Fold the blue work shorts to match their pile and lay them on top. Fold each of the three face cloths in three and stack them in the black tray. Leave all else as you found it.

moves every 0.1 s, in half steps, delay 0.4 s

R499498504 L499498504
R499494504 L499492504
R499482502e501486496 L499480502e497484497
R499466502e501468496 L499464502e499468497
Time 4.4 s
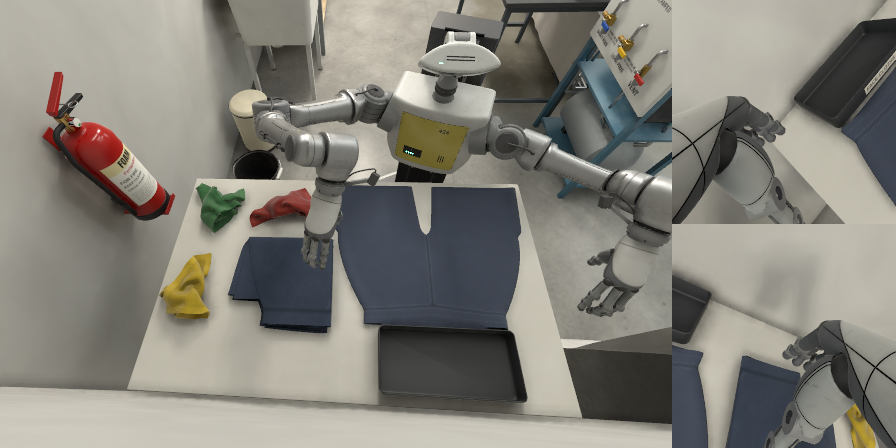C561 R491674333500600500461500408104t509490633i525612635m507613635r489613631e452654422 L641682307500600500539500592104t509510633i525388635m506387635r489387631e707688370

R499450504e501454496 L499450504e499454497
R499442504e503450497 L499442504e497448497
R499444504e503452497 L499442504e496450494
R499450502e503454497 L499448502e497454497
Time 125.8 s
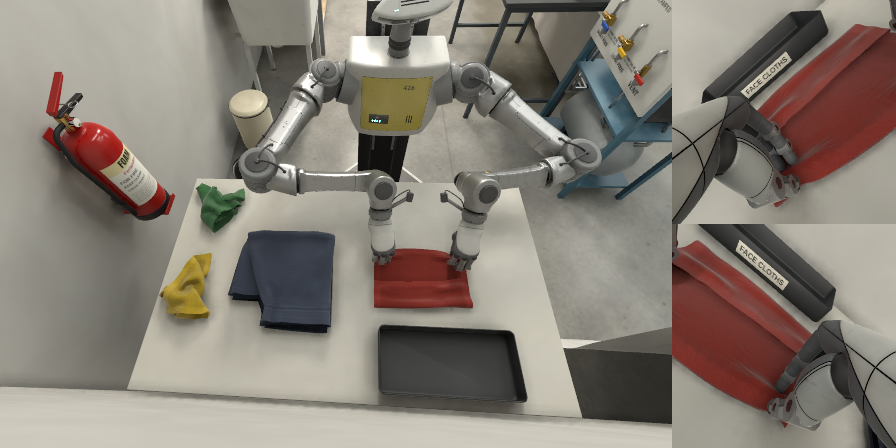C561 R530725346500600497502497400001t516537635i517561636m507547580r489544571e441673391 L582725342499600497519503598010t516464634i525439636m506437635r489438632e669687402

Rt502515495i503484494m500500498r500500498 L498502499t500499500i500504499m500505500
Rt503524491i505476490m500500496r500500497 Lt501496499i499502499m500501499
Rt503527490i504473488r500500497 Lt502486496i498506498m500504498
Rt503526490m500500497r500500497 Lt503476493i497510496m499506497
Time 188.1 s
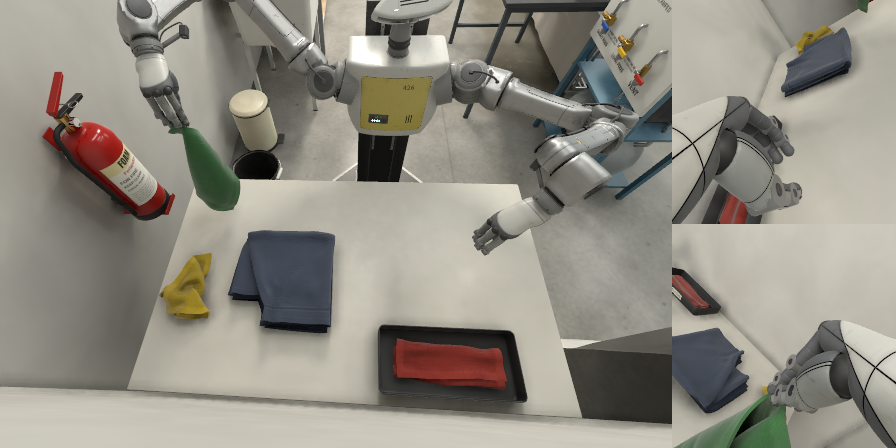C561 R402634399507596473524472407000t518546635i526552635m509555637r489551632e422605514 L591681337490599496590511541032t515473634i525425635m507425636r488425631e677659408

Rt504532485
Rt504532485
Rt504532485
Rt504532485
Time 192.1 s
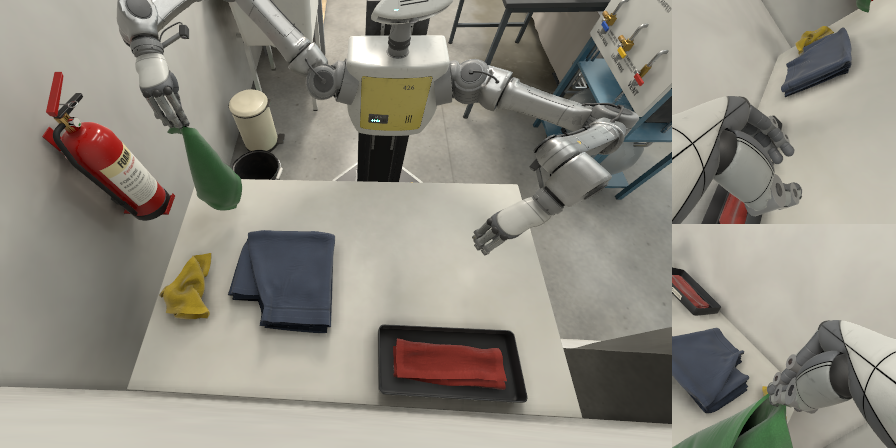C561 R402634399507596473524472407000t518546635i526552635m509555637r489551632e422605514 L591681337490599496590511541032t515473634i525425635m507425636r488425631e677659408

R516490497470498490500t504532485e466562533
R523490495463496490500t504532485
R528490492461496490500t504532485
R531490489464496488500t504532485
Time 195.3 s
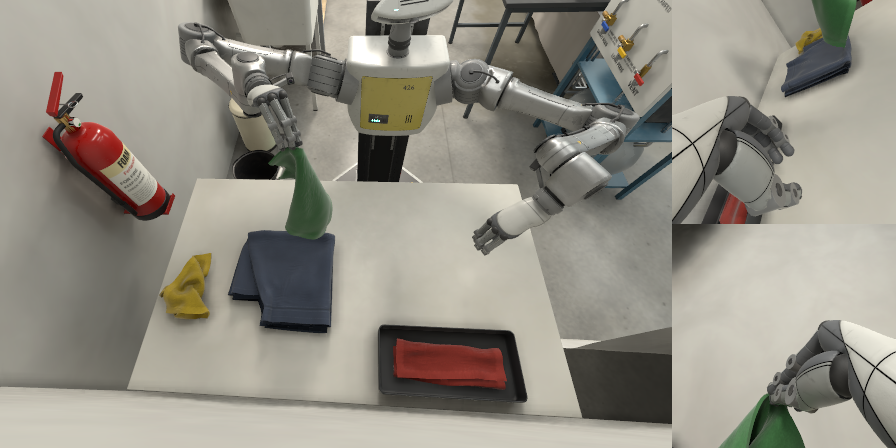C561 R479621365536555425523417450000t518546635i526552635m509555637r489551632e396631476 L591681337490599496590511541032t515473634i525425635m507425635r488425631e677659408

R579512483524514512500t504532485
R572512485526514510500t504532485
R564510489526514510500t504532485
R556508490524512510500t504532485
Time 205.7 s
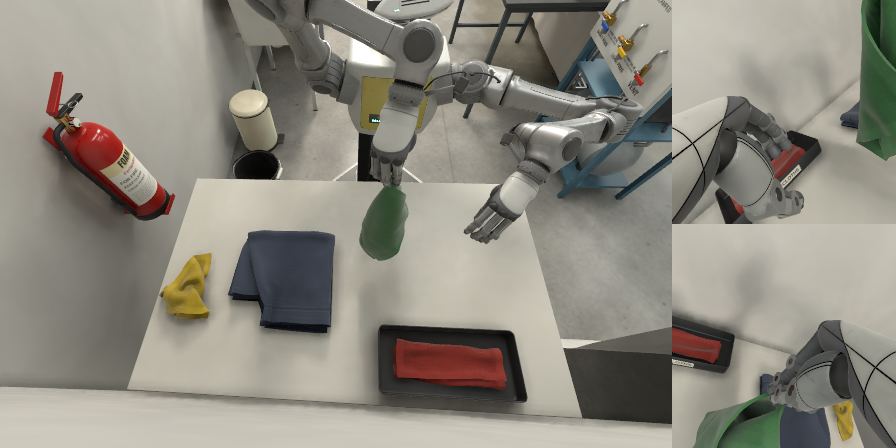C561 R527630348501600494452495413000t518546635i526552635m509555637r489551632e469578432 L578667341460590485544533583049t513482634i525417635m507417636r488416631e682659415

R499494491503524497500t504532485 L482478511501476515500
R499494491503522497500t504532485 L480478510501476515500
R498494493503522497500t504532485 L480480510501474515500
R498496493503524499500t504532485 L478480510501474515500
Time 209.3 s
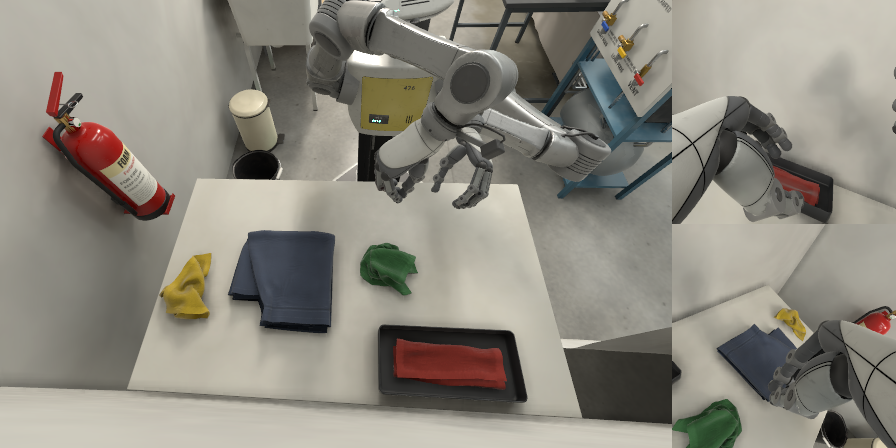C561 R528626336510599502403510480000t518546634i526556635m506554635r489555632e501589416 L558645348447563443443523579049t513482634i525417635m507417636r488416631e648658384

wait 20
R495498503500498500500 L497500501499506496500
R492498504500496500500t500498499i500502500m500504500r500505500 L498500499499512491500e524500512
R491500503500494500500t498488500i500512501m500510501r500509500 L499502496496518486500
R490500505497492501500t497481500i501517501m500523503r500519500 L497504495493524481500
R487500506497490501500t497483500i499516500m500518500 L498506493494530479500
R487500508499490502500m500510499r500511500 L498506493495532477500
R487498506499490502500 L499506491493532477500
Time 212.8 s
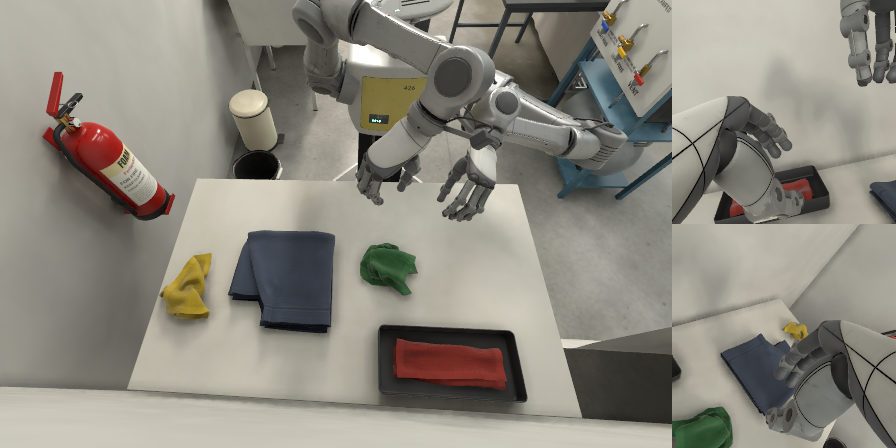C561 R523627338506600502407507463034t514525634i525576636m506576635r489577632e492584420 L558650343450579463501543590049t513482634i525417635m507417636r488416631e664659395

R484504510497486501500 L497512491495524482500e510486509
R484504510497486501500 L496512492495524482500e503494503
R484506512499486502500 L494514492497524482500e502496501
R484506510499486502500 L494516492497522484500
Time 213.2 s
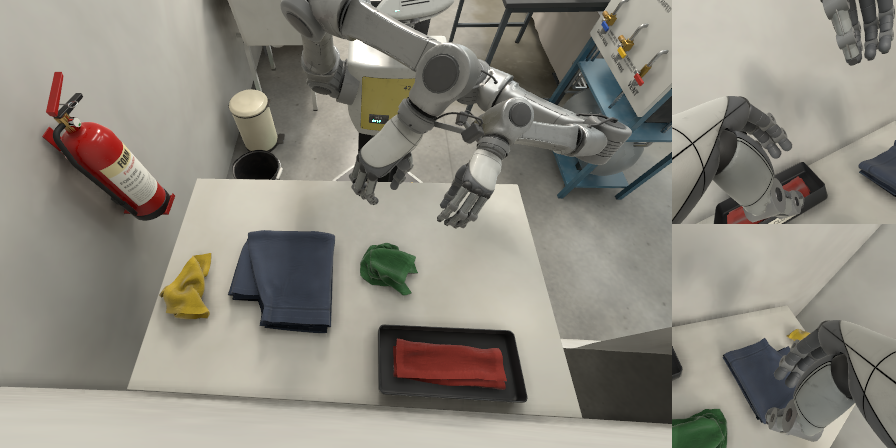C561 R520628339505600502411506454034t514525634i525576636m506576635r489577632e486582423 L557654341455584470525544586049t513482634i525417635m507417636r488416631e667657397

R484506510500484500500 L497516491497520484500
R484504512500484500500 L496514492499518485500
R481504513497484501500 L496514492498518487500
R481506513497484501500 L496516492498516487500
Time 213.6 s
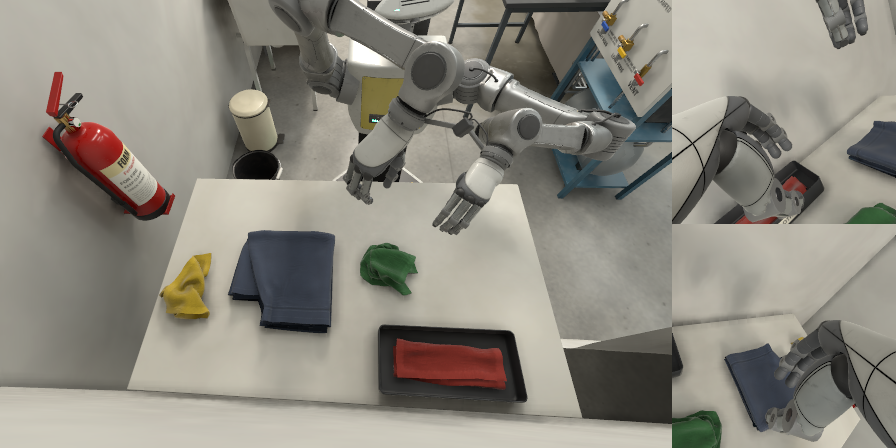C561 R517630341504600502416504445034t514525634i525576636m506576635r489577632e480581425 L557657339461589475544542579049t513482634i525417635m507417636r488416631e667655398

R484508512497484501500 L497518491500514487500
R484508512499484502500 L495518490500512487500
R481508513499484502500 L494518492499512489500
R481508513500484500500 L496518492499510489500
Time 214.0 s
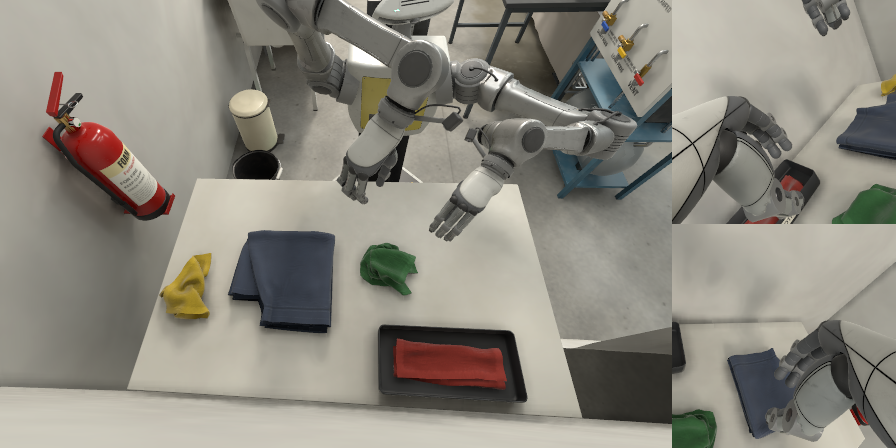C561 R514631343503600501423503436034t514525634i525576636m506576635r489577632e473580428 L557661337468592478558538572049t513482634i525417635m507417636r488416631e666654398

R483508513498484499500 L496518492499508489500
R481510513497482501500 L496518492501506490500
R481510513499482502500e469502511 L497520491501506492500
R481510513499482502500 L497520491502504492500
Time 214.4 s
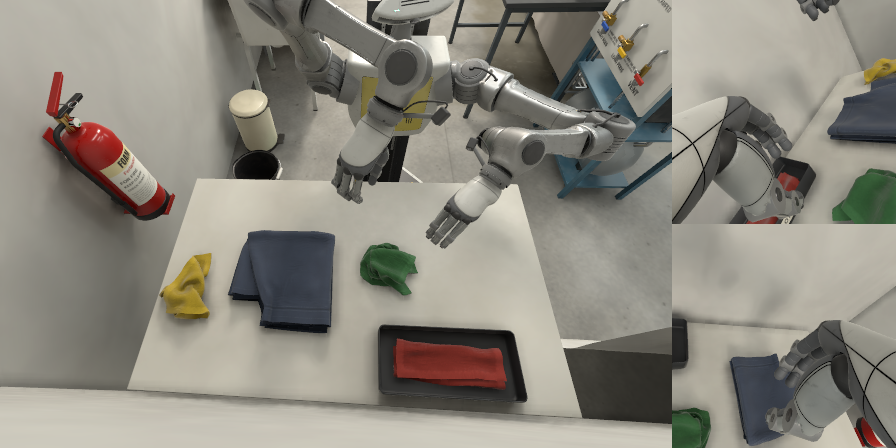C561 R511633345501600501431502427034t514525634i525576636m506576635r489577632e466580430 L557665335473594481567533567049t513482634i525417635m507417636r488416631e664654396

R483508513499482502500 L497520491502502494500
R483512513497482501500 L497520491500500494500
R481514513498482499500 L496522492500500494500
R481518515498480499500 L494522492502500492500
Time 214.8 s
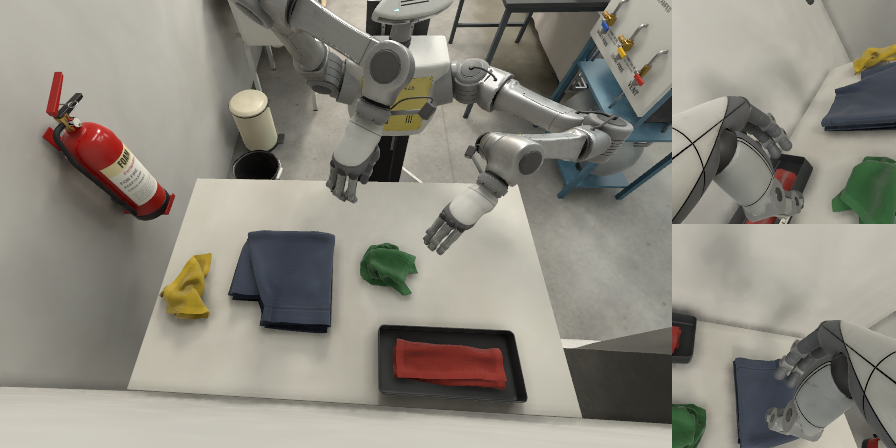C561 R507635347500600500441500419034t514525634i525576636m506576635r489577632e459580433 L556670333479596483572528564049t513482634i525417635m507417636r488416631e662654394

R480522517498478499500 L492524491
R480528517497478501500 L492524491502500494500
R480530517497476501500 L492526491502500494500
R479532519497476501500 L490526491504500495500
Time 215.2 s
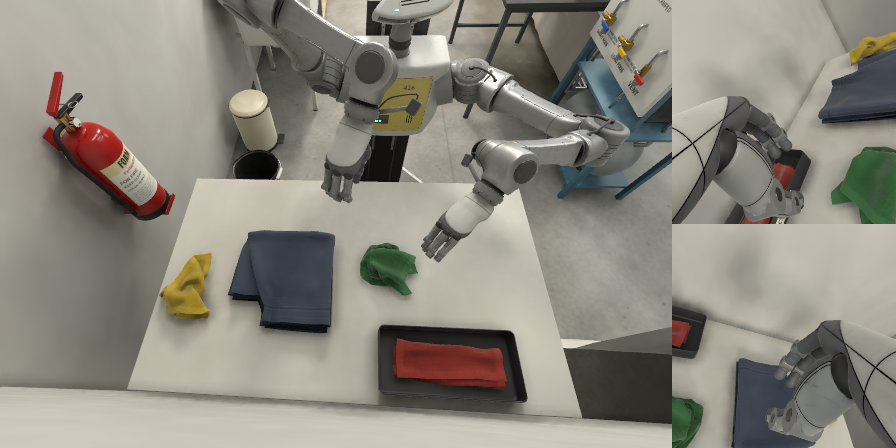C561 R504638349500600499450499413034t514525634i525576636m506576635r489577632e453581435 L556674331482597483573525564049t513482634i525417635m507417636r488416631e661655393

R479536519498474499500 L490528491504500495500
R479540519498474499500e452528512 L490530491504500495500
R479542520498472499500e451530514 L488532490
R479542520498472499500 L489532488503500497500
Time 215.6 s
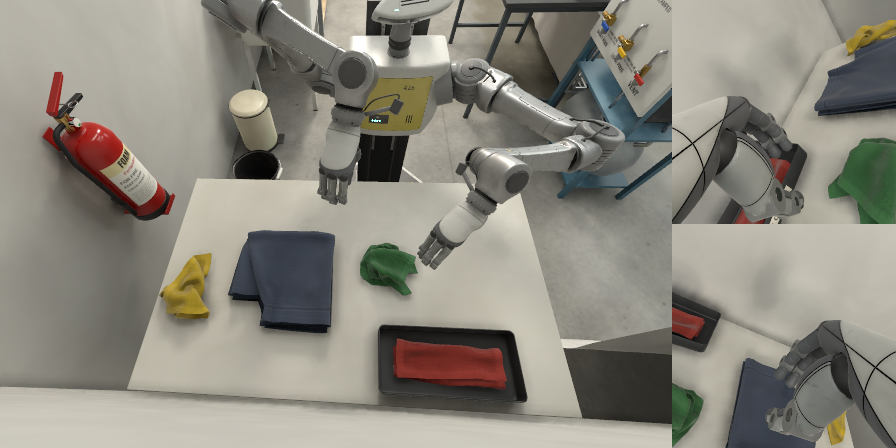C561 R501644351499600497466497406034t514525634i525576636m506576635r489577632e444585437 L555679329486598485574520564049t513482634i525417635m507417636r488416631e658656391

R479544520496470499500 L488530490503500497500
R479548520496470499500 L488532490503500497500
R478548522496470499500 L490532491503498497500
R479544520497472501500 L490530491503498497500e481510488
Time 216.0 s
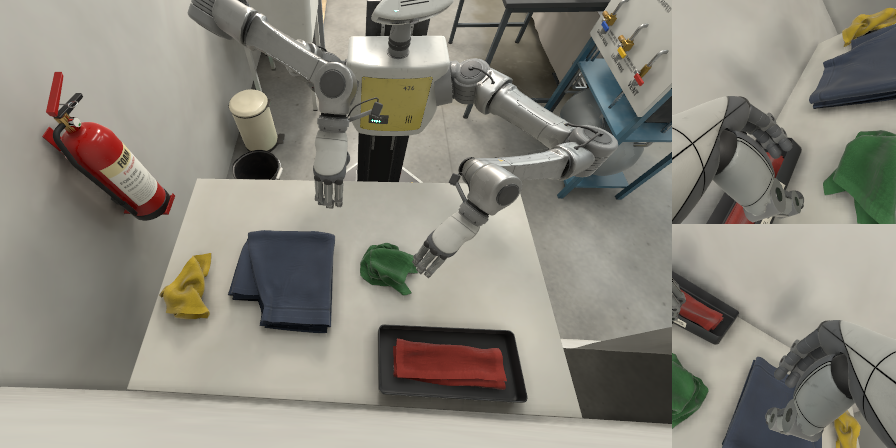C561 R496653355499600495487495401034t514525634i525576636m506576635r489577632e430592441 L553687326489599488574516565049t513482634i525417635m507417636r488416631e654660388

R481540519497474501500e460536514 L490528493503500499500e484508491
R486532517498478499500e470534514 L494522494503500499500
R489528513498484499500e477532512 L495520496
L497504497502500501500
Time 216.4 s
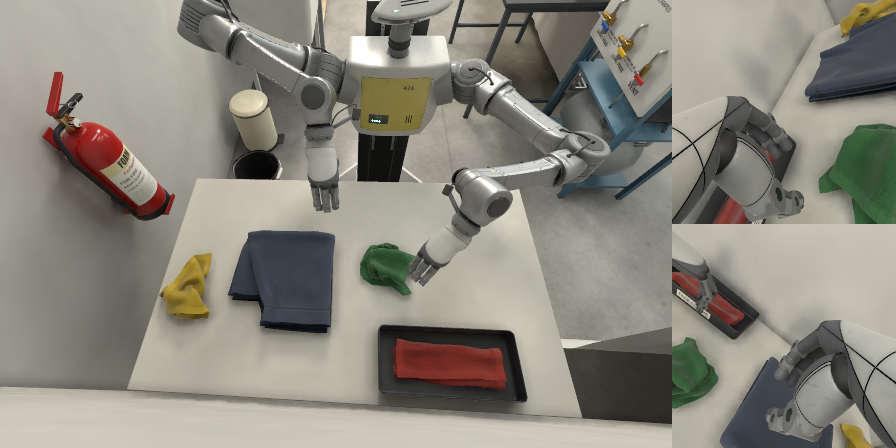C561 R491663359500600492508492401034t514525634i525576636m506576635r489577632e419601444 L550694323492599491574512566049t513482634i525417635m507417636r488416631e651663385

R499504504500496500500
hold
hold
hold
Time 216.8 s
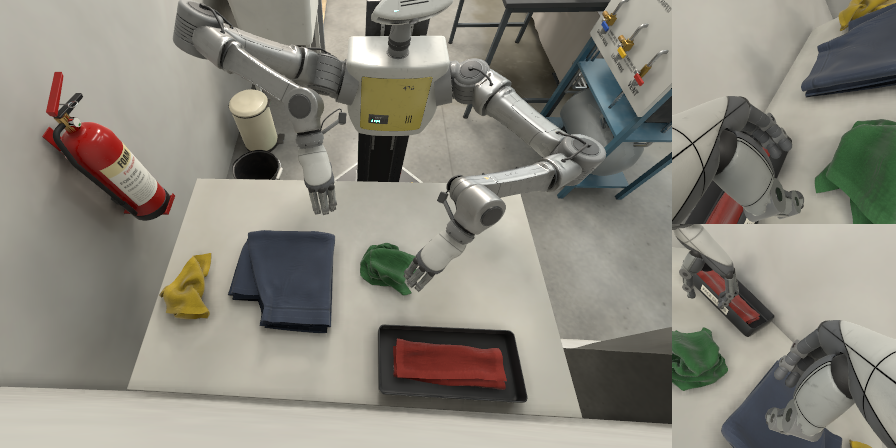C561 R489669361501600491520491402034t514525634i525576636m506576635r489577632e414606447 L549697322492599493575511566049t513482634i525417635m507417636r488416631e649663384

hold
hold
R504496501 L504498501
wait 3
L497506501500498500500t500501500i500499500m500499500r500499500
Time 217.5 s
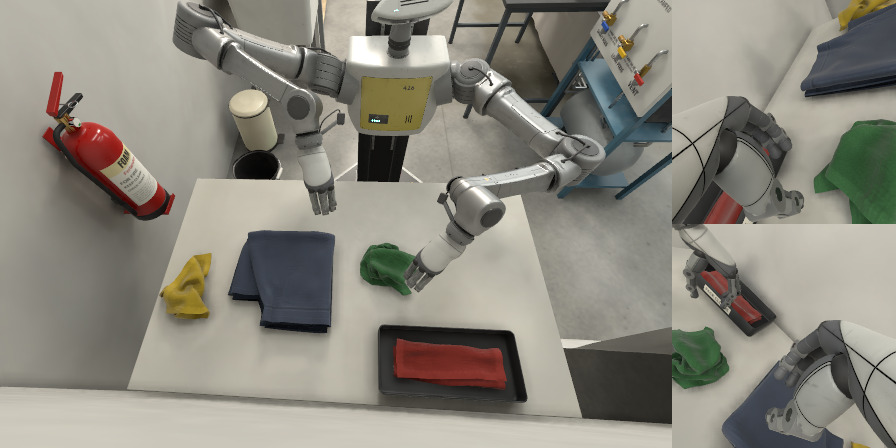C561 R489669361502600491520491402034t514525634i525576636m506576635r489577632e414606447 L549698322492599493575511566049t513482634i525417635m507417636r488416631e649664384

L494516498501496498500t499503500i500497500m500497500r500497500
L491528495501494496500
L488534492503494497500
L485540493503492497500
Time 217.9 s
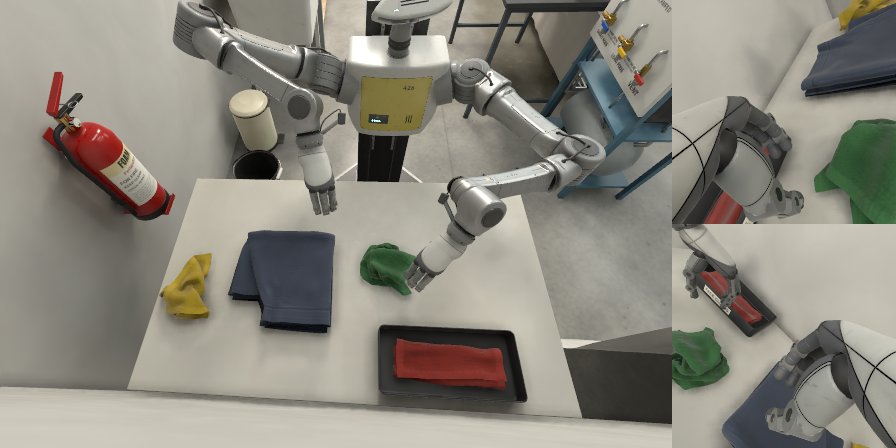C561 R489669361501600491520491402034t514525634i525576636m506576635r489577632e414606447 L549698322492599493574511566049t513482634i525417635m507416636r488416631e649664384

L485544493503492497500
L486546498501494496500
L487546500501494498500
L487546502503494499500
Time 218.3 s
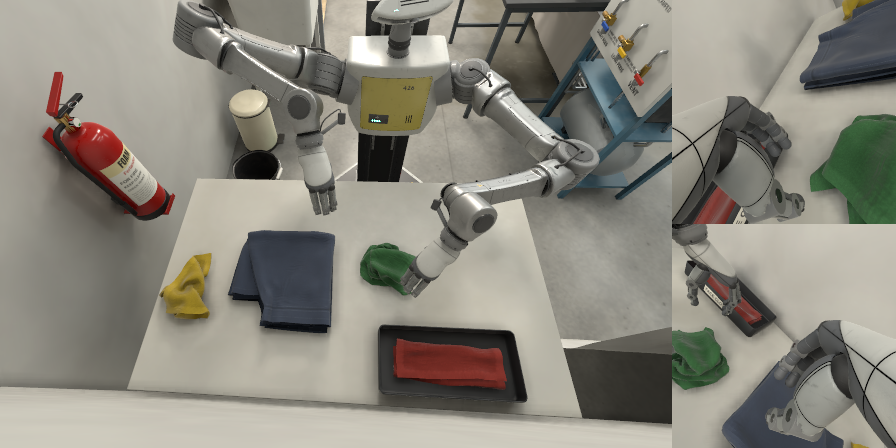C561 R489669361501600491520491402034t514525634i525576636m506576635r489577632e414606447 L547705320494600495571507570055t513484634i525414635m507414636r488413631e646667383

L489546501503496499500
L491544501501496498500
L492540504501496498500
L494532504
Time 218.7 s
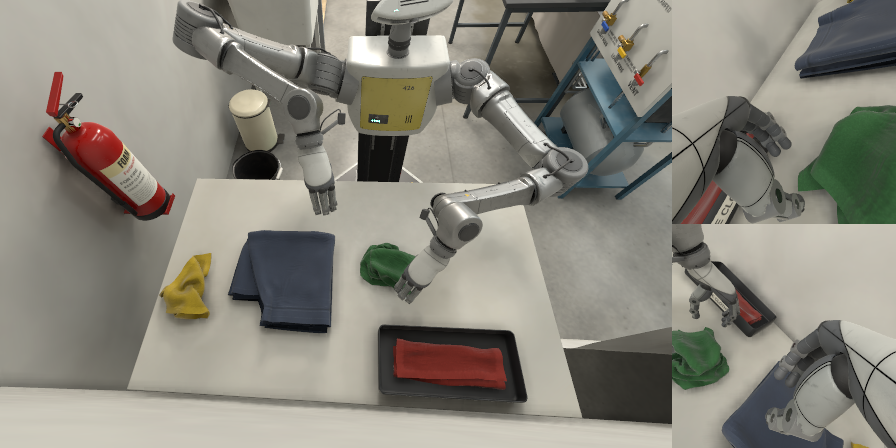C561 R489669361501600491520491402034t514525634i525576636m506576635r489577632e414606447 L544715320496600497568505573055t513484634i525414635m507414636r488413631e642673381

L494524504
hold
hold
L502498501
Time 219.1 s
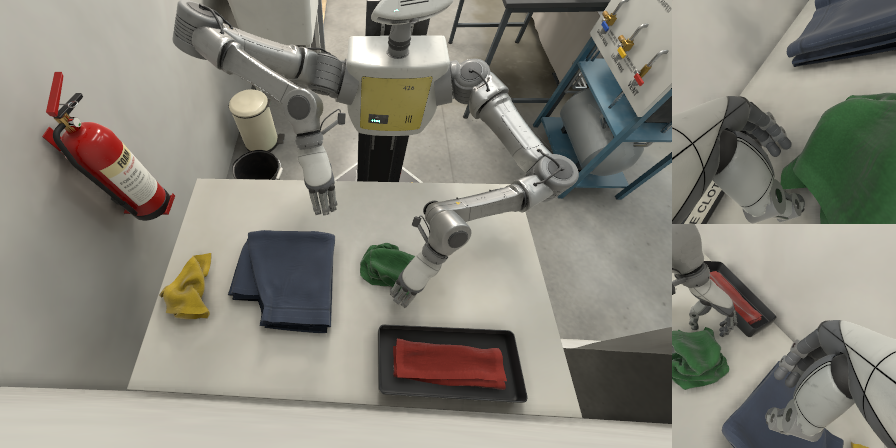C561 R489669361501600491520491402034t514525634i525576636m506576635r489577632e414606447 L542723320498600498566503575055t513484634i525414635m507414636r488413631e640678381

hold
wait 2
Lt501496500i500504500m500504500r500503500
Lt501494500i500505500m500505500r500505500
Li500505500m500505500
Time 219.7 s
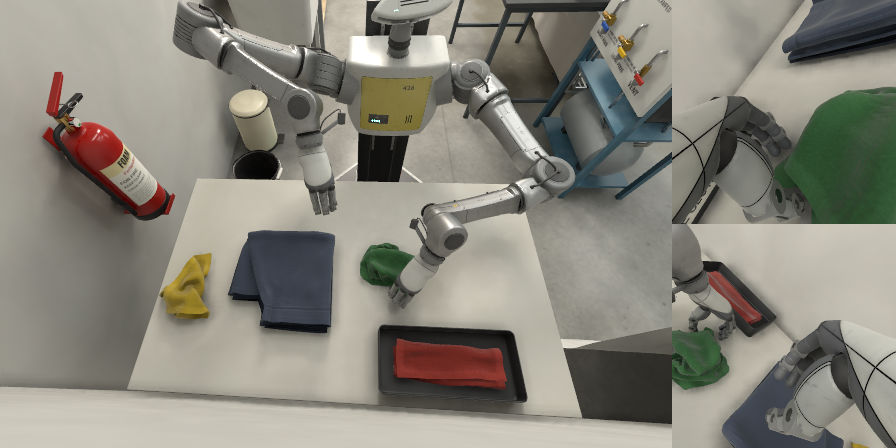C561 R489669361502600491520491402034t514525634i525576636m506576635r489577632e414606447 L542725320498600498566503575055t513484634i525414635m507414636r488413631e639679381

Lt501496500i500505500m500506500r500505500
Lt501496500i500505500m500506500r500504500
Li500505500m500506500r500504500
Lt501496500i500505500m500506500r500504500
Lt501496500i500505500m500506500r500504500
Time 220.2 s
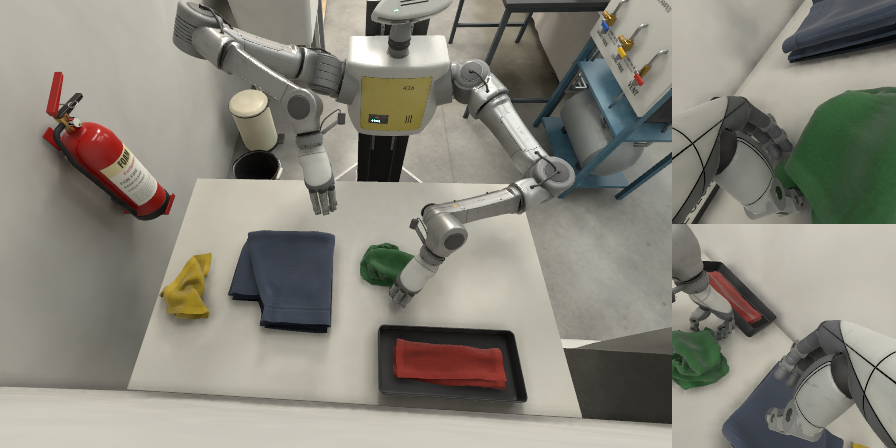C561 R489669361502600491520491402034t514525634i525576636m506576635r489577632e414606447 L542725320498600498566503575042t514479634i525420635m507420636r488419631e639679381

Li500505500m500506500r500504500
Lt501496500i500505500m500506500r500504500
Lt501496500i500505500m500506500r500504500
Lt501496500i500505500m500506500r500504500
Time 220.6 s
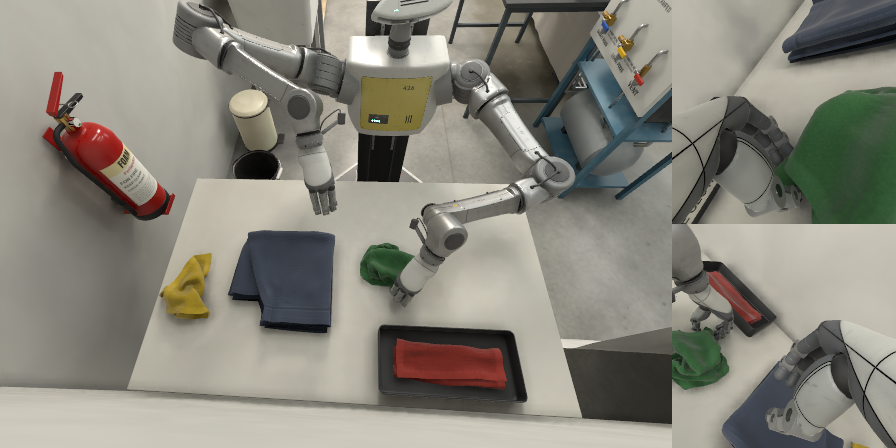C561 R489669361501600491520491402034t514525634i525576636m506576635r489577632e414606447 L542725320498600498566503575032t514475634i525426635m507427636r488424631e639679381

Lt501496500i500505500m500506500r500504500
Lt501496500i500506500m500506500r500504500
Lt501496500i500506500m500506499r500504500
Lt501496500i500506499m500506499r500504500
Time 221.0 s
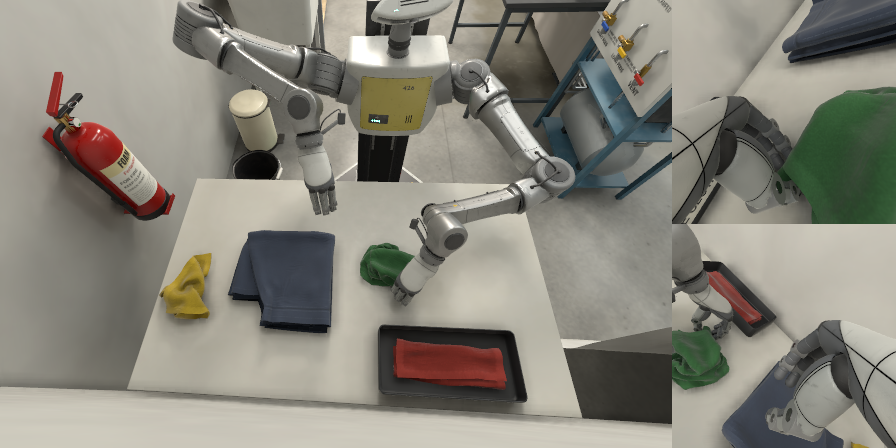C561 R489669361501600491520491402034t514525634i525576636m506576635r489577632e414606447 L542725320498600498566503575019t515469634i525433636m507436636r488429631e639679381

Lt501496501i500506500m500506500r500504500
Lt501495500i500505500m500505500r500504500
Lt501493500i499506500m500505500r500504500
Li499507498r500504500
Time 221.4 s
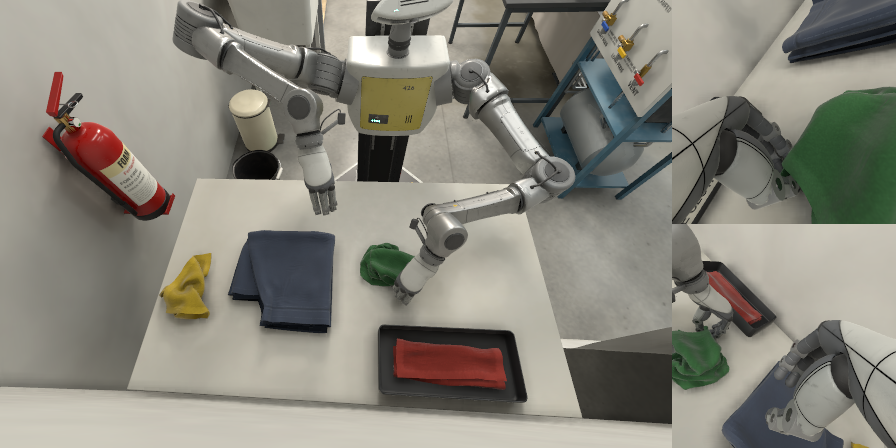C561 R489669361501600491520491402034t514525634i525576636m506576635r489577632e414606447 L542725320498600498566503575008t516465634i525440636m507443635r488435631e639679381

Lt502484496i498508497m499506497r500507500
Lt503473490i496514494m499510494r500509500
Lt504465485i495518492m499513493
Lt504466485
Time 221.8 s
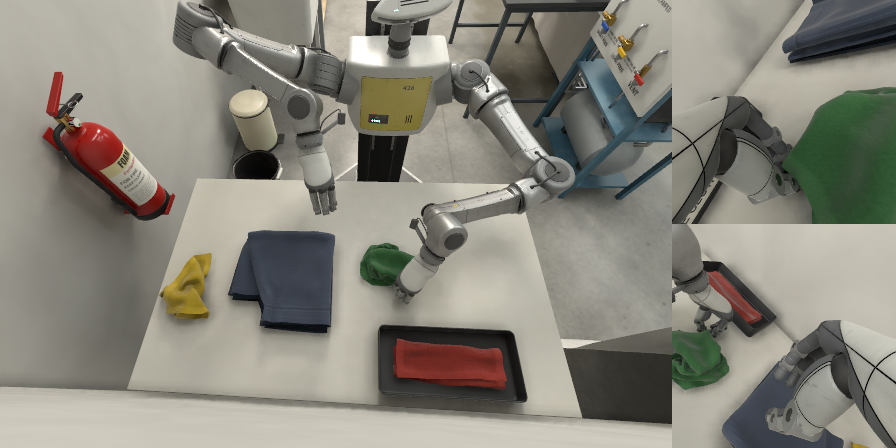C561 R489669361502600491520491402034t514525634i525576636m506576635r489577632e414606447 L542725320498600498566503575004t516465636i526444636m507445638r488440631e639679381

Lt504466486
Lt504466486m496512494
Lt504466486
Lt504466486
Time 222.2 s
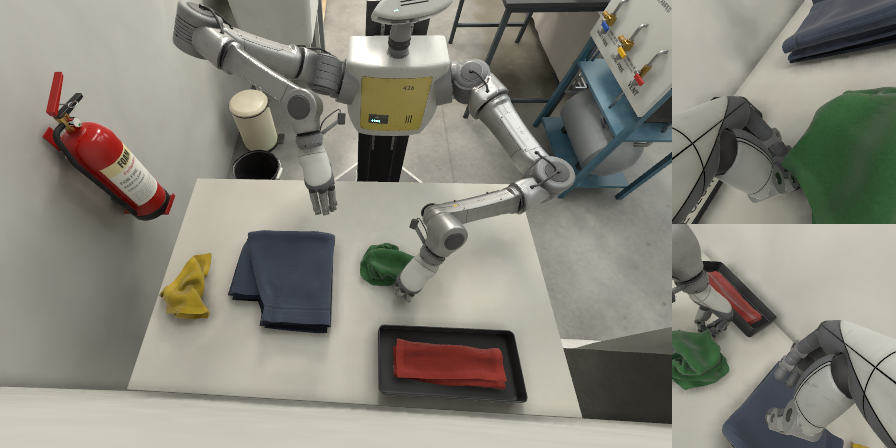C561 R489669361501600491520491402034t514525634i525576636m506576635r489577632e414606447 L542725320498600498566503575002t516463635i525446636m510445637r488448631e639679381

Lt504466486
Lt504466486
Lt504466486
Lt504466486
Lt504466486
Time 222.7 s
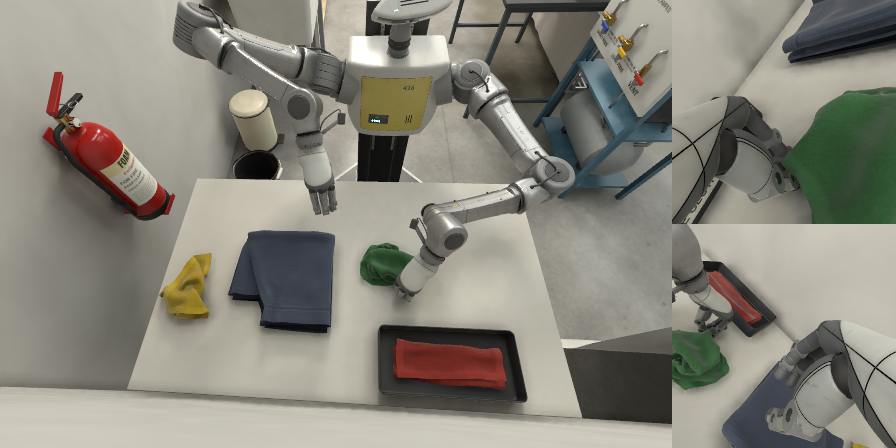C561 R489669361502600491520491402034t514525634i525576636m506576635r489577632e414606447 L542725320498600498566503575002t516463635i525446636m507445637r488449631e639679381

Lt504466486
Lt504466486
Lt504466486
Lt504466486
Lt504466486
Lt504466486
Lt504466486
Lt504466486
Lt504466486
Lt504466486
Lt504466486
Lt504466486
L504494501500498500500t504466486
L511486499500496500500t504466486
L517474499500494500500t504466486
L525466500500492500500t504466486
L532460500500490500500t504466486e516472503
L538460500500488500500t504466486e523468507
L542460505500486500500t504466486e526474510
L546462513500484500500t504466486
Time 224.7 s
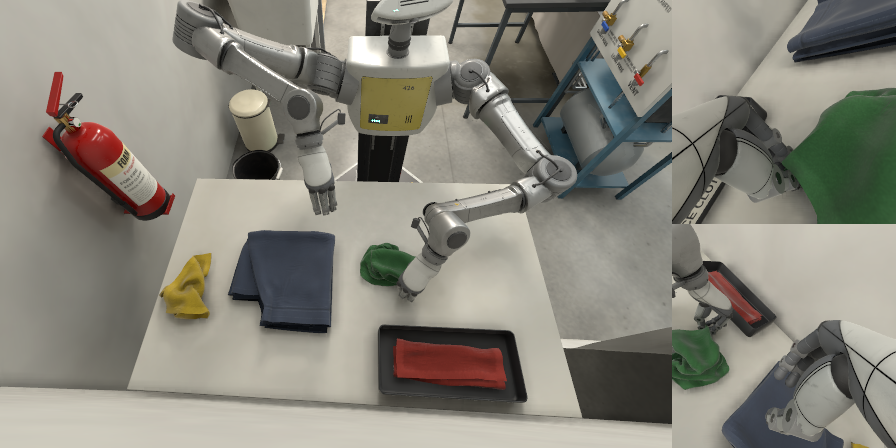C561 R489669361502600491520491402034t514525634i525576636m506576635r489577632e414606447 L544722319498600498564503577002t516463635i525446636m507445637r488449631e641677381

L549468518500482500500t504467486
L550470520502482501500t504467486
L550472522503482499500t504467486
L551476525501482498500t504467486
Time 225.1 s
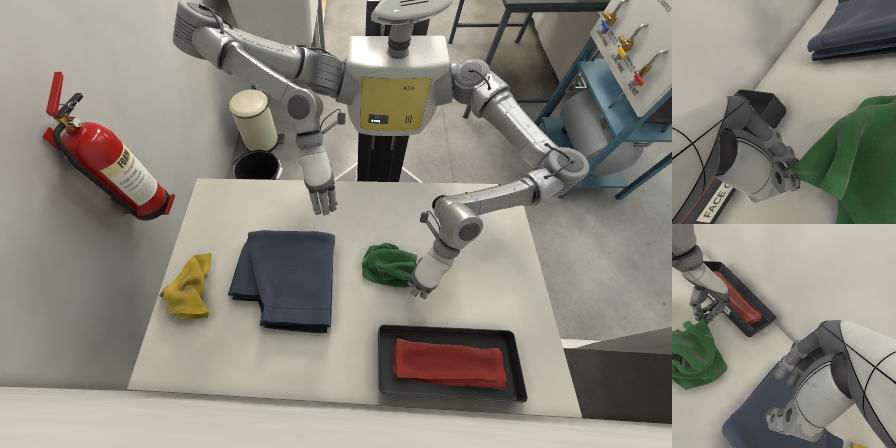C561 R489669361502600491520491402034t514525634i525576636m506576635r489577632e414606447 L552714320498600497557503582001t516463635i525446636m507445637r488449631e648672384

L549480524501484498500t504467486
L548484526500484500500t504467486
L550486527500486500500t504467486
L552486529500486500500t504467486
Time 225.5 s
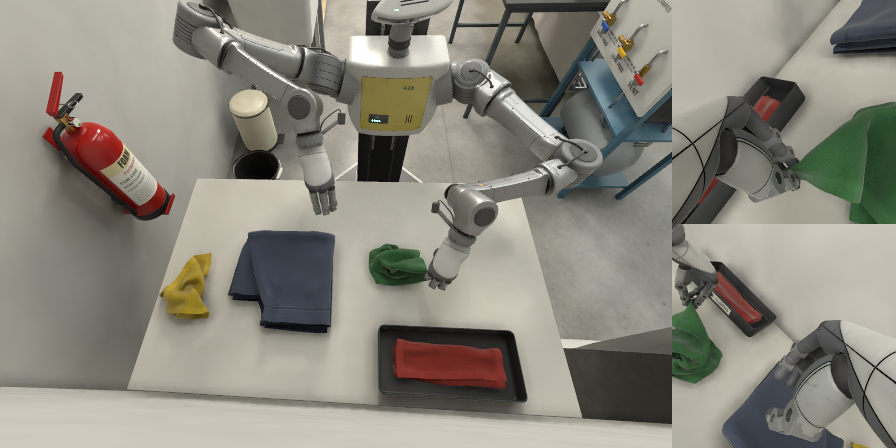C561 R490669361502600491520491402034t514525634i525576636m506576635r489577632e414606447 L562708324498600498546503589001t516463635i525446636m507445637r488449631e655668388

L550488528501486498500t504467486
L546490527501488498500t504467486
L538494525502490501500t504467486
L531496522502492501500t504467486
